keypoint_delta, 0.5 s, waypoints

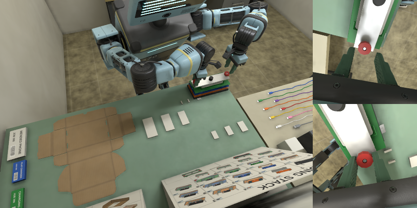R 211 765 618, -1 100 0, 12 0 -99, 29. L 394 727 675, 0 100 0, -33 0 94, 39. Base. Camera 867, 0 85 52, 100 0 0

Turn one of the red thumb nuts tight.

R500501500501501492499501507 L501509500496500498505500502 B500500500
